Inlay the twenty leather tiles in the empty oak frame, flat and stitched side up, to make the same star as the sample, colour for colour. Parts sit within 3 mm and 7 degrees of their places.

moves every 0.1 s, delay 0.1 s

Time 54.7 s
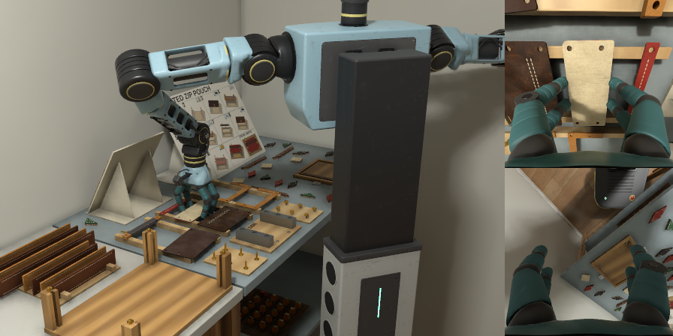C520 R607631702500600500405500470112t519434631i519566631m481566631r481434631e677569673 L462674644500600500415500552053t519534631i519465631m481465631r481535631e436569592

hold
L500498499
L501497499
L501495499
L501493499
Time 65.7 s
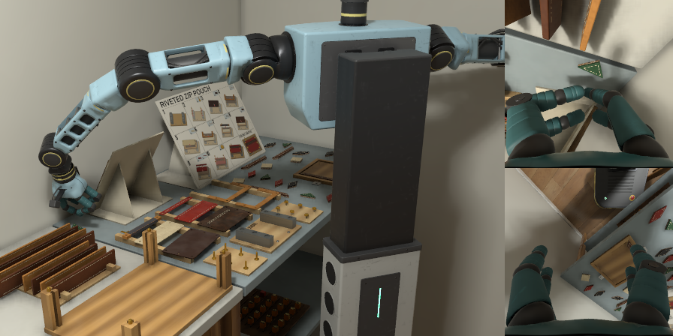C520 R607631702500600500405500470112t519434631i519566631m481566631r481434631e677569673 L385668627509592538403500523000t501500632i519487606m481487606r481512606e437568591

hold
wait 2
L499499498498493500500
L498499497495485501500
L495498495491475501500
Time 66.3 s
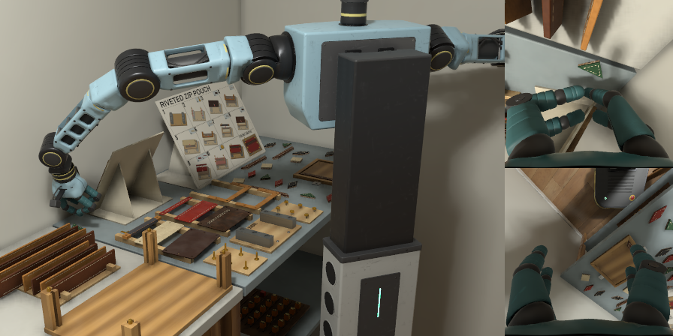C520 R607631702500600500405500470112t519434631i519566631m481566631r481434631e677569673 L385668627508593537402500520000t501500632i519487606m481487606r481512606e437568591

L493498494488466500500
L492498494485459498500
L490498494484455497500
L490499495486459496500
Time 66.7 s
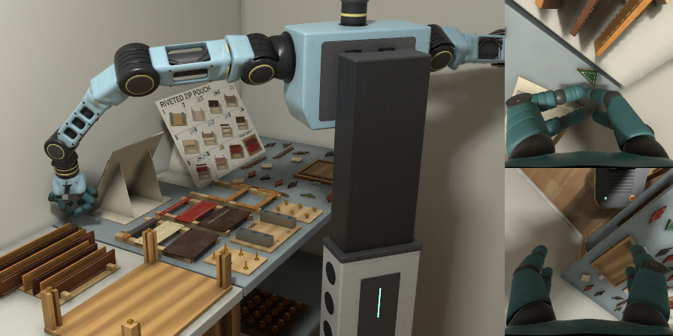C520 R607631702500600500405500470112t519434631i519566631m481566631r481434631e677569673 L382668625497597524402502480000t501500632i519487606m481487606r481512606e437565589

L491499495488465496500
L494501496492475497500
L497502497495484498500
hold
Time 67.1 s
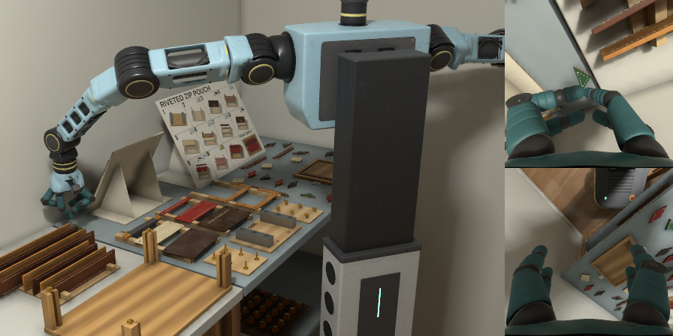C520 R607631702500600500405500470112t519434631i519566631m481566631r481434631e677569673 L379669624495599509416501445000t501500632i519487606m481487606r481512606e437567591

hold
hold
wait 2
Lt502510503i500495508m500495508r500506508
Lt507530507i500479522m500479522r500521522
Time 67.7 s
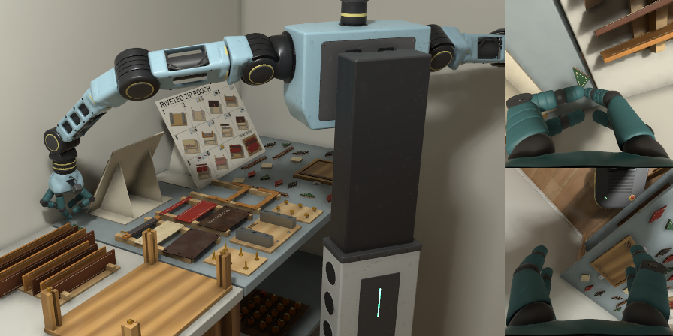C520 R607631702500600500405500470112t519434631i519566631m481566631r481434631e677569673 L379669623495600507419500441000t501500632i519487606m481487606r481512606e436568592

Lt512550504i500459526m500459526r500541526
Lt514550498i500452518m500453518r500548518
Lt509538494i500464507m500464507r500536507
Lt505522493i500479500m500479500r500521500
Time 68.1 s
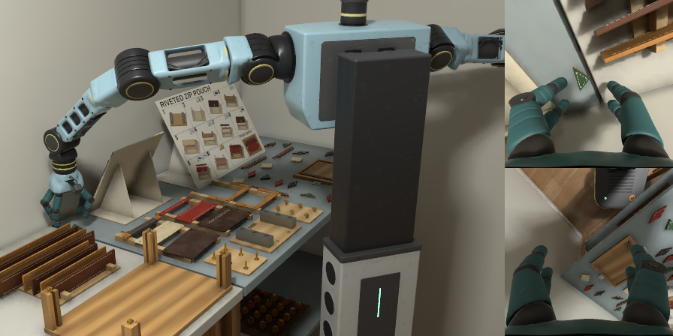C520 R607631702500600500405500470112t519434631i519566631m481566631r481434631e677569673 L379669623495600508419500442073t512544638i519455631m481455631r481545631e436568592

Lt503511496i500492499
hold
L501500500500499500500t502496500i500505500m500505500r500494500
L500501502500496500500t501489500i500512500m500512500r500488500
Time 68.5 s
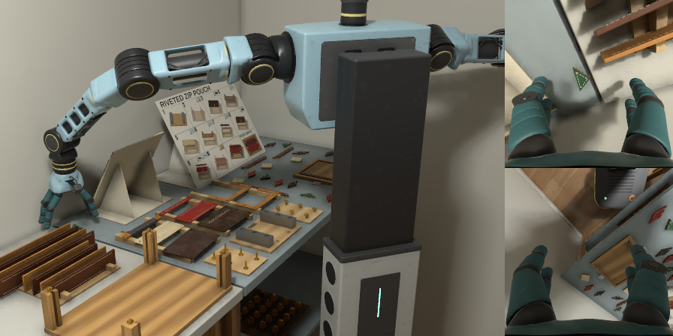C520 R607631702500600500405500470112t519434631i519566631m481566631r481434631e677569673 L379669623495600508419500442112t518566631i519434631m481434631r481566631e436568592

L500503504500491500500t500489500
L499506507500487500500t500490499i500510499m500510499r500490499
L499507508500485500500t500490499i500510499m500510499r500490499
L499506507500488500500t500489498i500511499m500510500r500489499
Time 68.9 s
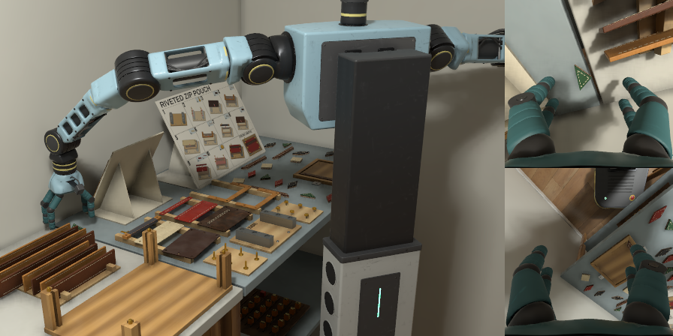C520 R607631702500600500405500470112t519434631i519566631m481566631r481434631e677569673 L378670624495600507424500435092t518554631i519446632m481445632r481554632e436569593

L500504504500492501500t500488491i500511493m500511494r500488493
L500502502t500485485i500513487m500512488r500487487
L501501500t500485483i500516482m500516483r500484482
L501501500500499500500t500488487i500514485m500514484r500487485
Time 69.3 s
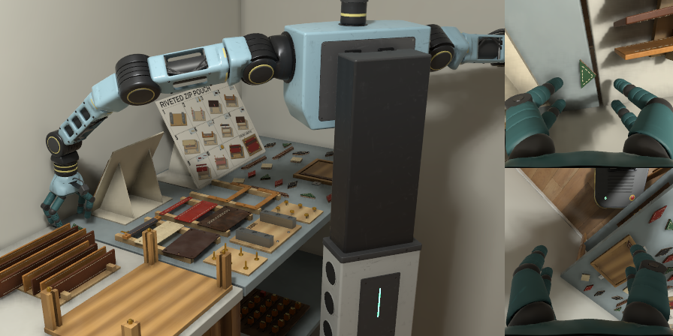C520 R607631702500600500405500470112t519434631i519566631m481566631r481434631e677569673 L378672627494600506432500427058t518536621i519461624m481460625r481538624e436572595

Lt500492492i500511489m500511488r500490489
L501501499t500497497i500504496m500508493r500496496
L501501499t500498498i500502497m500503497r500497497
L501501499t500500499i500499500m500501500r500499500
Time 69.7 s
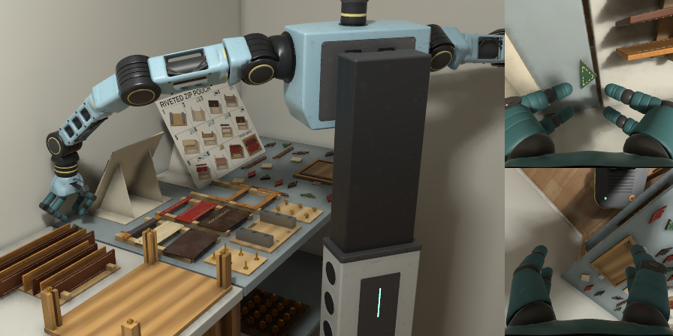C520 R607631702500600500405500470112t519434631i519566631m481566631r481434631e677569673 L378673627494600506432500426036t519526610i519473611m481473611r481527611e436572595

Lt500498499i500503499m500502500r500496499
L501500499t500499500i500502499m500501499r500498499
L501501499t500498500i500503499m500503499r500498499
Lt500500499i500501499m500500499r500500499
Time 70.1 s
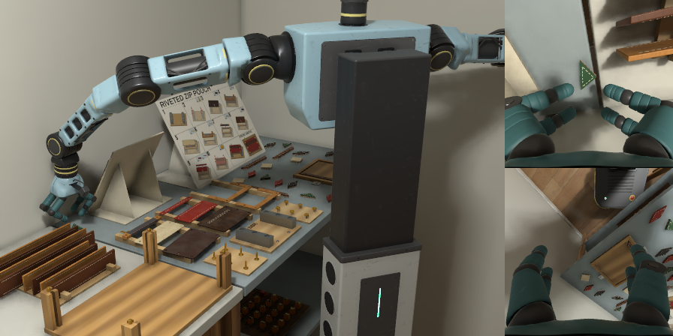C520 R607631702500600500405500470112t519434631i519566631m481566631r481434631e677569673 L378673627494600506432500426033t519524610i519475610m481475610r481524610e436572595

L501501500t500499499i500502499m500501499r500499499
L501501500t500501500i500500499m500499499r500501499
hold
Li500499500r500501500
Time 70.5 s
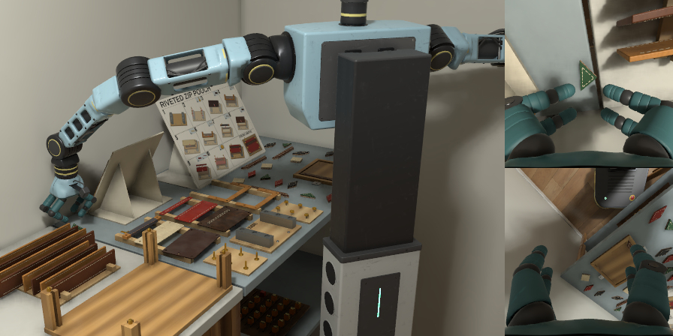C520 R607631702500600500405500470112t519434631i519566631m481566631r481434631e677569673 L378674627494600506432500426031t519524609i519476609m481476609r481524609e436573596

L501500499
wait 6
L502503500t500499499i500502499m500502499r500498499
L502507499t500497499i500505498m500505498r500495498
L502510499t500499500i500501500m500502500r500498500
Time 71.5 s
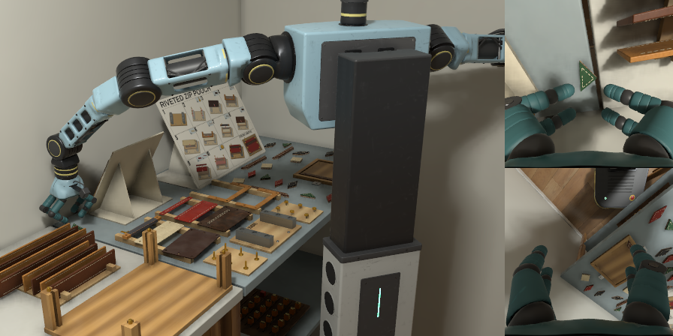C520 R607631702500600500405500470112t519434631i519566631m481566631r481434631e677569673 L378674627494600506432500426033t519525609i519476609m481475609r481525609e436573596

L501511499t500497499i500504499m500504499r500496499
L501510500t500499500i500501500m500501500r500499500
L501509500t500497499i500504499m500503499r500496499
Lt500500501i500499501m500499501r500501501
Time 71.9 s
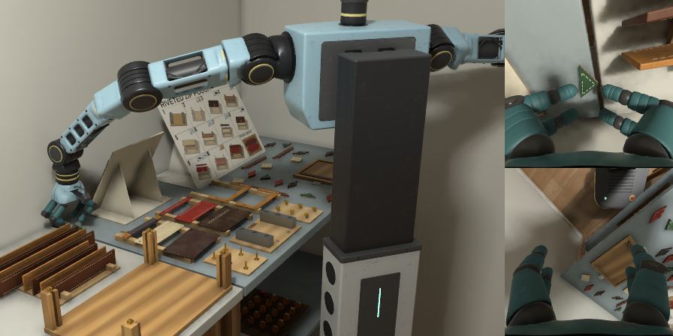C520 R607631702500600500405500470112t519434631i519566631m481566631r481434631e677569673 L378678627494600506432500426026t519522608i519479608m481479608r481521608e437576598

L501503499m500499501r500501501
L501501499
hold
hold
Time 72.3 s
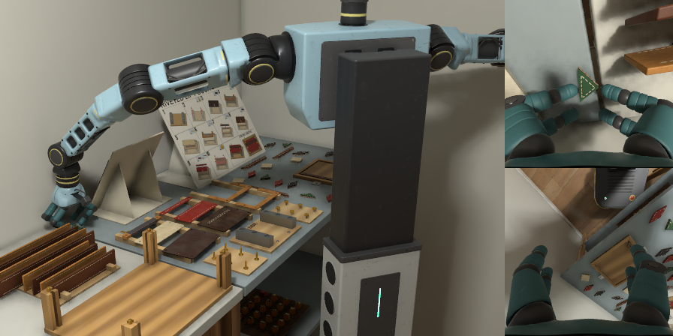C520 R607631702500600500405500470112t519434631i519566631m481566631r481434631e677569673 L378680627494600506432500426026t519522609i519479609m481479609r481521609e437578599

hold
Lt500495500i500505500m500505500r500495500
hold
Lt500495500i500505500r500495500
Lt500495500i500505500m500505500r500495500
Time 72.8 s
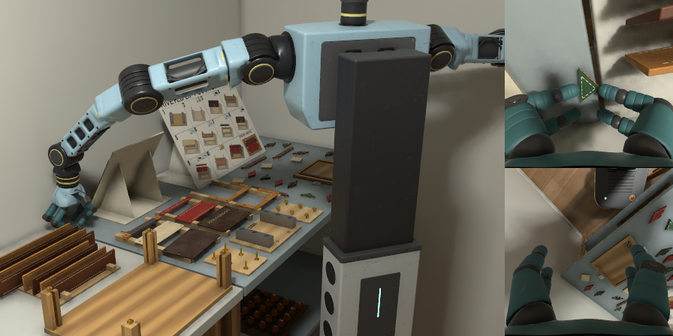C520 R607631702500600500405500470112t519434631i519566631m481566631r481434631e677569673 L378680627494600506432500426018t519517609i519483609m481483609r481517609e437578599

Lt500497500i500503500m500505500r500495500
Lt500501500i500499500m500505500r500495500
Li500499500m500505500r500495500
Lt500502500m500505500r500495500
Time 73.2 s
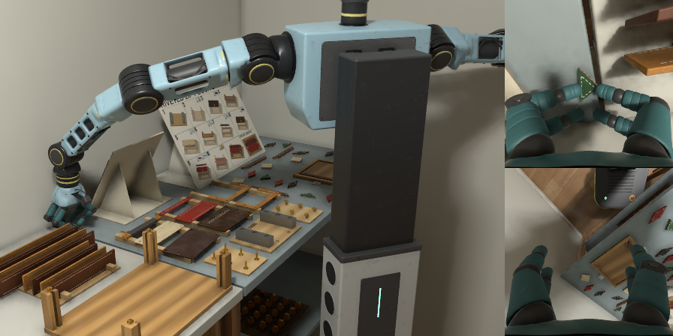C520 R607631702500600500405500470112t519434631i519566631m481566631r481434631e677569673 L378680627494600506432500426015t519515609i519484609m481487609r481512609e437578599

Lm500505500r500495500
Lm500505500r500495500
Lm500505500r500495500
Lt500499499i500502499m500500499r500499499
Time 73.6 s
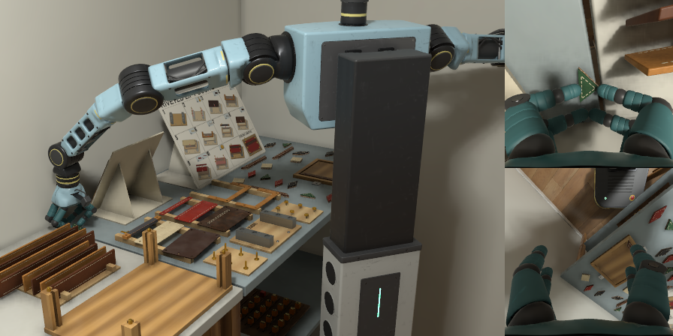C520 R607631702500600500405500470112t519434631i519566631m481566631r481434631e677569673 L378680627494600506432500426017t519517609i519483609m481493609r481507609e437578599

Lt500497498i500504497m500502497r500498497
Lr500498497
L501497499t500497499i500504498m500503498r500497497
L501493499i500504498m500503498r500497498
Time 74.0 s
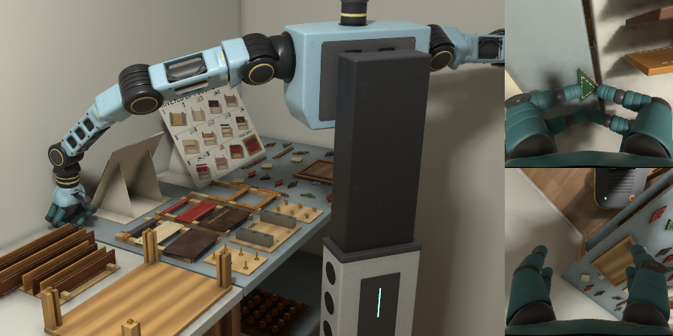C520 R607631702500600500405500470112t519434631i519566631m481566631r481434631e677569673 L378680627494600506432500426014t519515608i519485608m481493608r481506608e437578599

L500488499t500497499i500505498m500504498r500496498
L500482499t500496498i500506497m500505497r500495497
L505475496500503500500
L513466489500506500500
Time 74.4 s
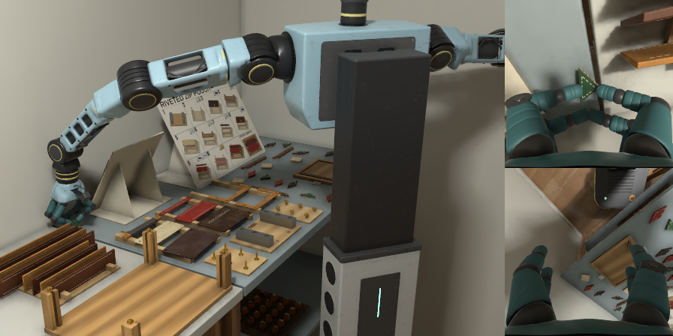C520 R607631702500600500405500470112t519434631i519566631m481566631r481434631e677569673 L378675626493600506432500427014t519515609i519485608m481494607r481506608e436573596

L525466479500512500500
L537474469500518500500e509453465
L549484464500523499500e513457466
L559493464501526499500
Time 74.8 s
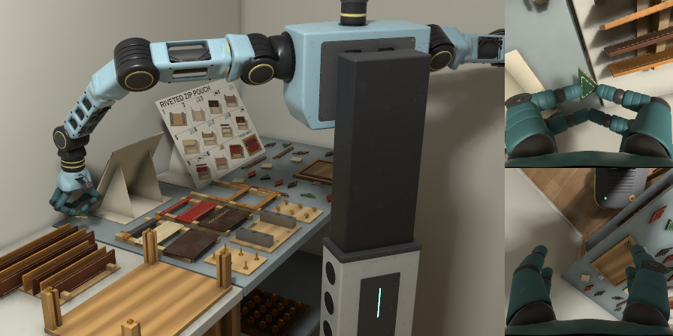C520 R607631702500600500405500470112t519434631i519566631m481566631r481434631e677569673 L386666620493600507422499437014t519515609i519485608m481494607r481506608e437562588

L567497474501528499500
L573499491500529499500
L575499507500530499500
L575500520500530498500
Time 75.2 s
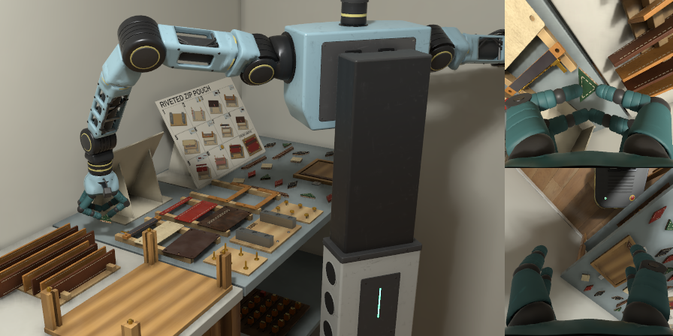C520 R607631702500600500405500470112t519434631i519566631m481566631r481434631e677569673 L408665612495600508406499465014t519515609i519485608m481494607r481506608e442549579

L574500528500530498500e501490505
L573500533500530499500e498498506
L571500536500530499500e496506504
L569500538501530499500
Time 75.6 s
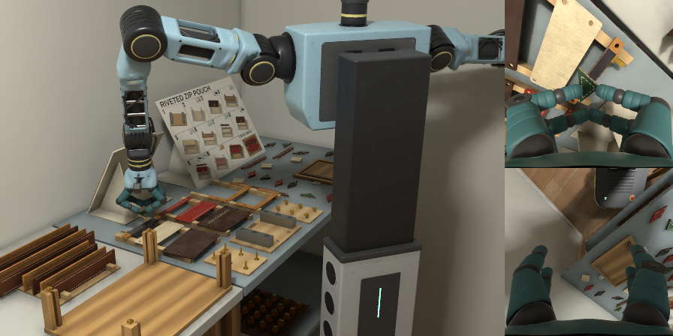C520 R607631702500600500405500470112t519434631i519566631m481566631r481434631e677569673 L432665621499600508400499499014t519515609i519485608m481494607r481506608e443544580

L568500540501530499500
L567499541501530499500
L565499541500530500500
L564499542500530500500
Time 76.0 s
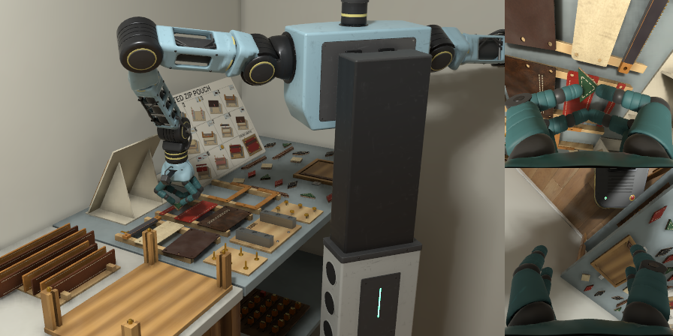C520 R607631702500600500405500470112t519434631i519566631m481566631r481434631e677569673 L455665635503600508406500534014t519515609i519485608m481494607r481506608e440550583

L564499543500529500500
L563499544501529500500
L563499545501529500500
L563499545501529500500
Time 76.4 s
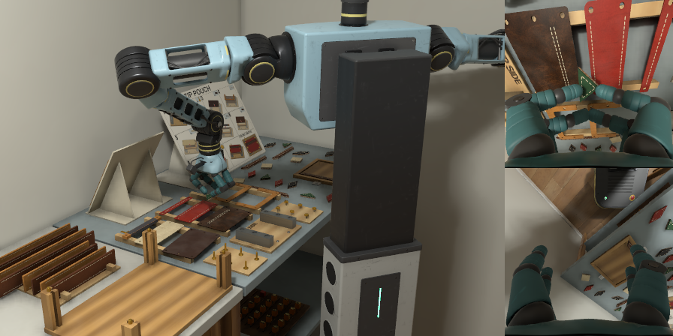C520 R607631702500600500405500470112t519434631i519566631m481566631r481434631e677569673 L476665649505600507423500564014t519515609i519485608m481494607r481506608e437567591

L563499545500529500500
L563499545500530500500e518559559
L563499545500530500500e525551564
L563499545501530500500
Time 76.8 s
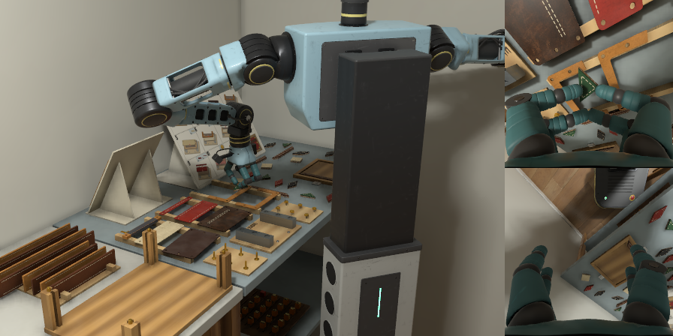C520 R607631702500600500405500470112t519434631i519566631m481566631r481434631e677569673 L500666666508600504453500588014t519515609i519485608m481494607r481506608e442593614

L563499545501529500500
L563499544501529499500
L563498544501529499500
L563499544501530500500
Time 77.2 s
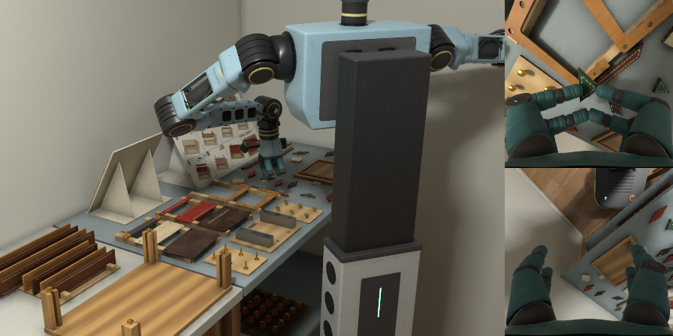C520 R607631702500600500405500470112t519434631i519566631m481566631r481434631e677569673 L519666680508600501482501598014t519515609i519485608m481494607r481506608e452602630

L562499545501530500500
L562499545501530500500
L562504545501529499500
L562515544501529499500
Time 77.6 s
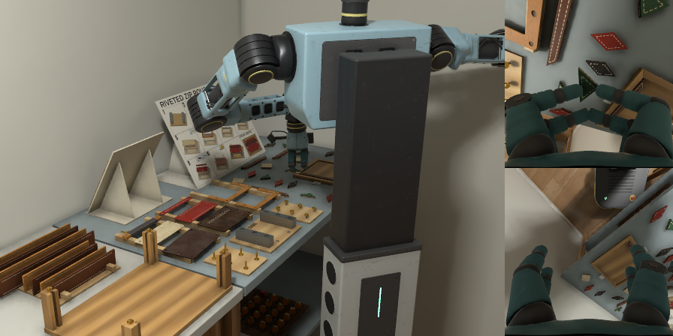C520 R607631703500600500405500470112t519434631i519566631m481566631r481434631e677569673 L540666695508600498517501599014t519515609i519485608m481494607r481506608e470606650

L557523540501526499500
L548524534502523499500
L535519526502517499500
L522513516502511499500
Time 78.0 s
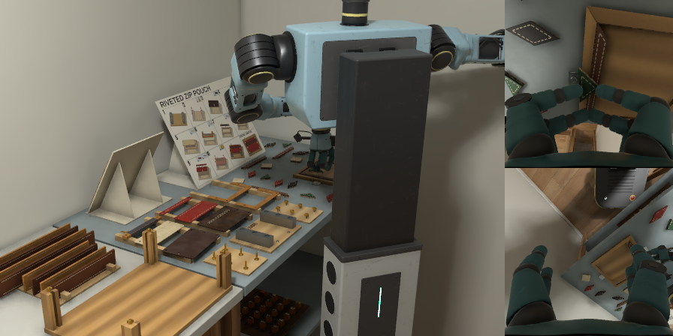C520 R608631703500600500405500470112t519434631i519566631m481566631r481434631e677569673 L560673710507600494548502588014t519515609i519485608m481494607r481506608e499603664

L512507508502506499500
L504503503
hold
hold
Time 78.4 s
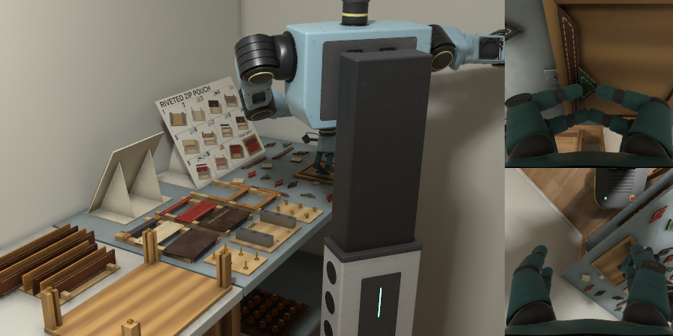C520 R607631702500600500405500470112t519434631i519566631m481566631r481434631e677569673 L564675712507600495553501585014t519515609i519485608m481494607r481506608e504602664

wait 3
L499500499
L498500499
hold
hold
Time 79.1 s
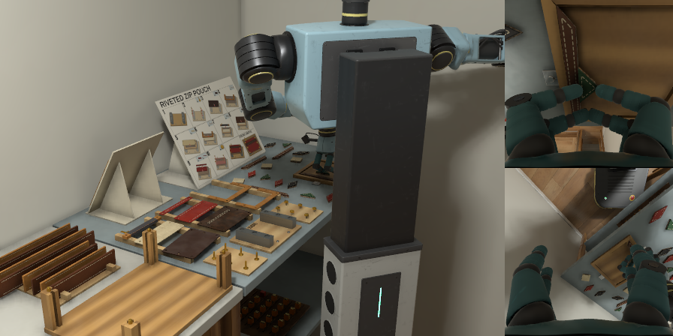C520 R607631702500600500405500470112t519434631i519566631m481566631r481434631e677569673 L563675712507600495552500585014t519515609i519485608m481494607r481506608e504602664

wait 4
L499500499
L499501499
L499503499
L499504498
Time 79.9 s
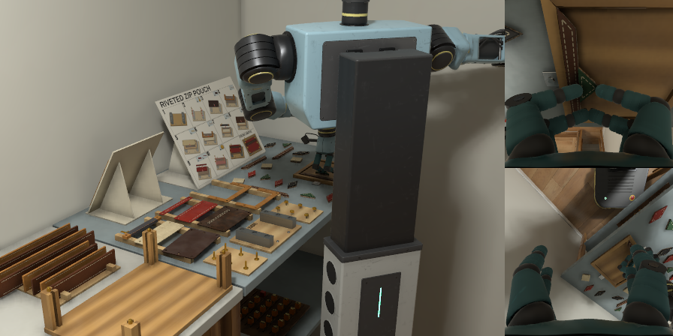C520 R607631702500600500405500470112t519434631i519566631m481566631r481434631e677569673 L563676712507600495552500585014t519515609i519485608m481494607r481506608e504602664

L499505498
L498505497500499500500
hold
hold
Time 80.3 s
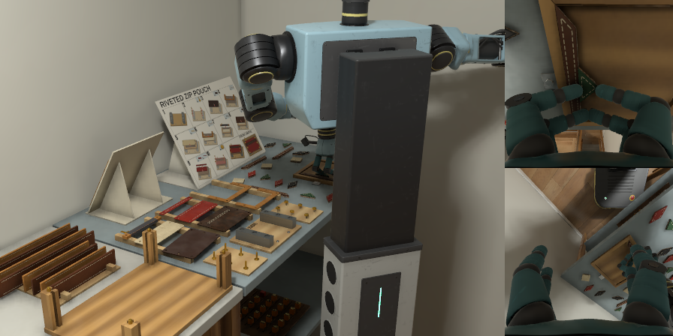C520 R607631702500600500405500470112t519434631i519566631m481566631r481434631e677569673 L563678712507600495552500585014t519515609i519485608m481494607r481506608e505603664

hold
Lt500497498i500505497m500504498r500496498
L499499499t500499499i500502499m500501499r500499499
L499498499t500501500i500499500m500499500r500501500
L499496499t500503500i500496500m500497500r500503500
L500493499t500506500i500494500m500495500r500505500
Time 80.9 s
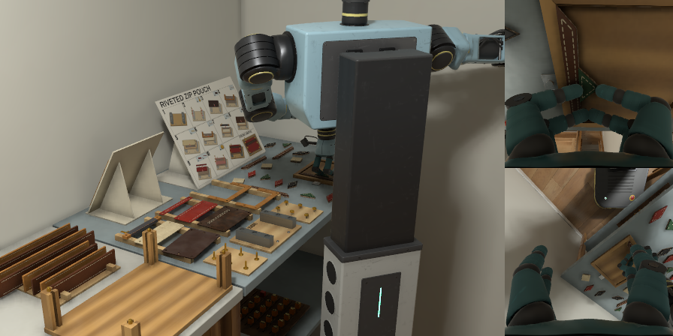C520 R607631702500600500405500470112t519434631i519566631m481566631r481434631e677569673 L563678712507600495552500586014t519516608i519485608m481493608r481507608e504603664

L499490499500499500500m500488500r500513500
L496484502501493500500t500502501m500489501
L492478506501485501500r500509501
L486472513501474501500i500500501
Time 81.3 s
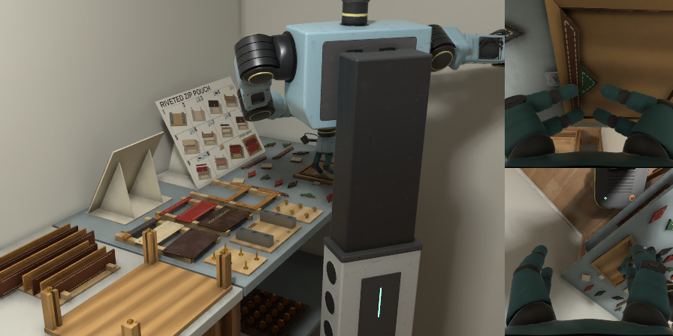C520 R607631702500600500405500470112t519434631i519566631m481566631r481434631e677569673 L562675712507600496550500587025t519521609i519480608m481484608r481516608e503602664

L481470518500465502500
L477477522500458502500m500499500r500501500
L475487525500453503500
L474495526500451503500
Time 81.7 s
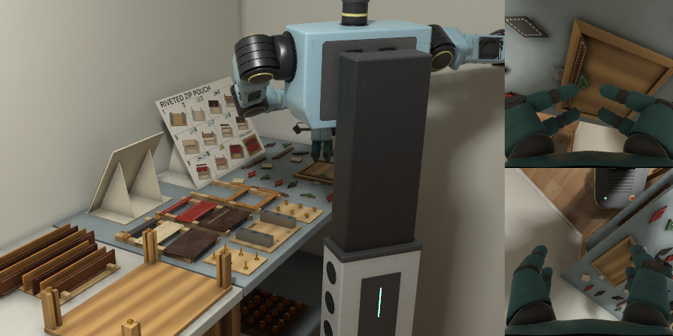C520 R607631702500600500405500470112t519434631i519566631m481566631r481434631e677569673 L556665719506600499509500600024t519520609i519480609m481480609r481520609e498599666

L474498525500451503500
L477499522500457502500
L481499518500465502500
L487499512500475502500
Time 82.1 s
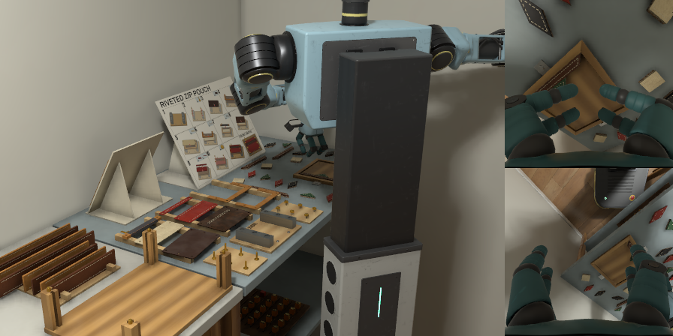C520 R607631702500600500405500470112t519434631i519566631m481566631r481434631e677569673 L549665727503600501461500592024t519520609i519480609m481480609r481520609e499598667

L491499507500484501500
hold
hold
hold
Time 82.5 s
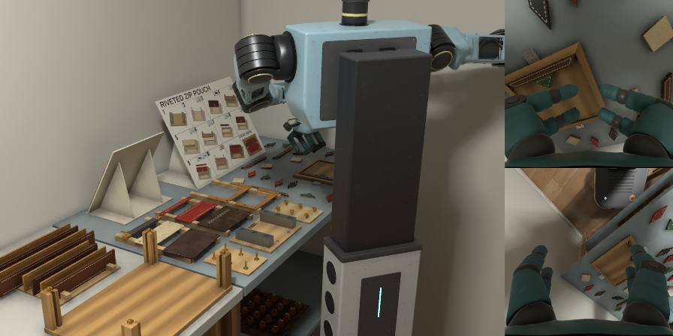C520 R607631702500600500405500470112t519434631i519566631m481566631r481434631e677569673 L545665731502600501440500580024t519520609i519480609m481480609r481520609e501597668

hold
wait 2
L498500498 B500500499
L496500497500499500500 B501499497
L494499495 B502498495
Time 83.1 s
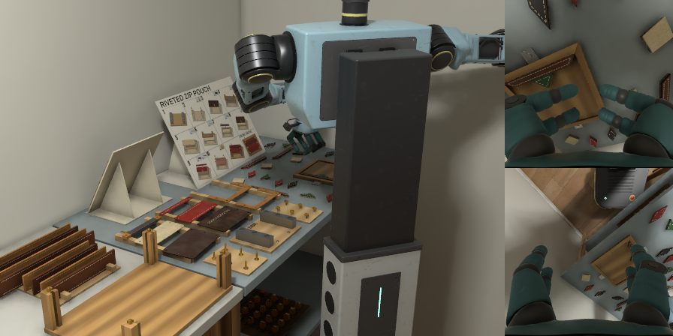C520 R608631702500600500405500470112t519434631i519566631m481566631r481434631e677569673 L545665731502600501440500580024t519520609i519480609m481480609r481520609e501597668

L492499495500498500500 B502498494
L490499494 B502498492
L487500493500498500500 B503497491
L486499491500497500500 B503497489
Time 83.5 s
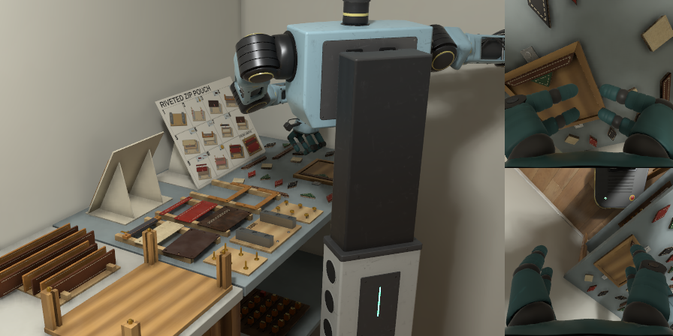C520 R610631703500600500404500472112t519434631i519566631m481566631r481434631e679569672 L546665731502600502440500580024t519520609i519480609m481480609r481520609e499598669

L484500491500497500500 B503497488
L482500490500497500500e482508492 B504496486
L481500489500496500500 B505495485
L479499488499496500500 B505495484
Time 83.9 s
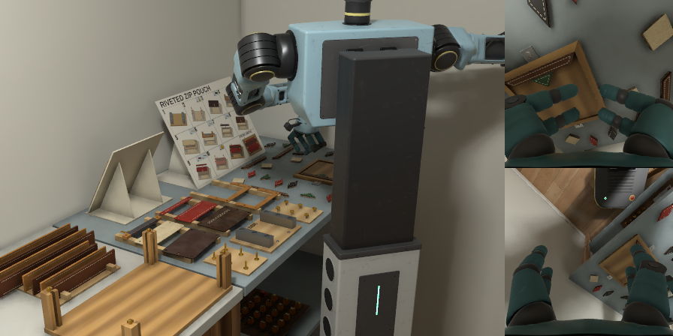C520 R615631703500600500403500476112t519434631i519566631m481566631r481434631e682569670 L546665731502600502441499581024t519520609i519480609m481480609r481520609e496600671

L478500487499496500500 B505495483
L476499486500495500500 B505495482
L474499486500495500500 B506494481
L473500485500495500500 B506494480
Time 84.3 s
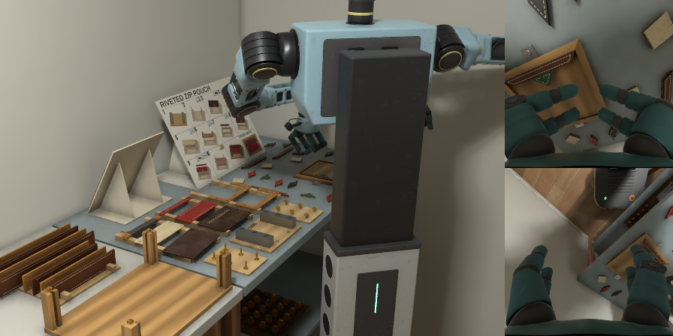C520 R621631703500600500402500481112t519434631i519566631m481566631r481434631e687569666 L546665731502600502441499580024t519520609i519480609m481480609r481520609e493602675

L472500485499495500500 B506494479
L471500484499495500500 B506494478
L470500483499494500500 B507493477
L469500483500494500500 B507493477
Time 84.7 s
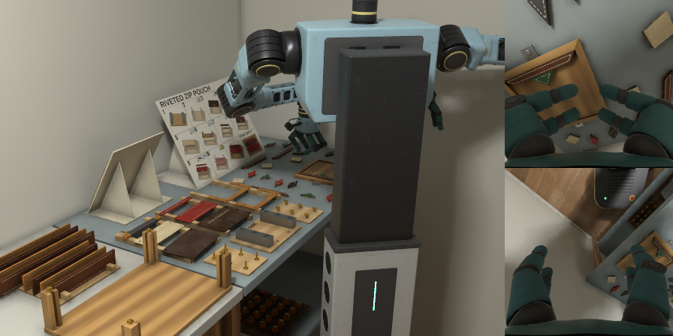C520 R630631702500600500401500488112t519434631i519566631m481566631r481434631e693568660 L547665731502600502441500581024t519520609i519480609m481480609r481520609e488604680

L469500483500494500500 B507493476
L468500482500494500500 B507493476
L467499482499494500500 B507493476
L467500482499494500500 B507492476
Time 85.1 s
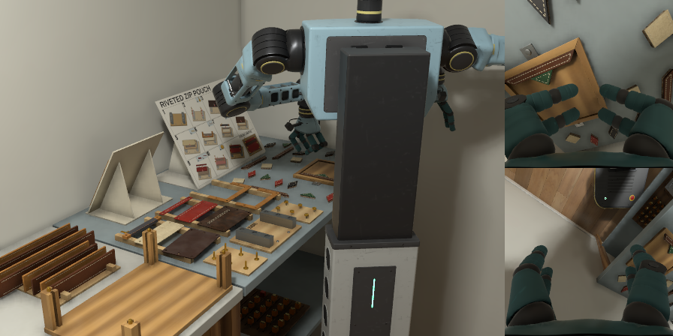C520 R638631701500600500400500495112t519434631i519566631m481566631r481434631e697568656 L547665731502600502441499581024t519520609i519480609m481480609r481520609e486604682

L467500482499494500500 B508492475
L467500482500494500500 B508493475
L467500483500493500500 B507493475
L467500482500493500500 B507493476
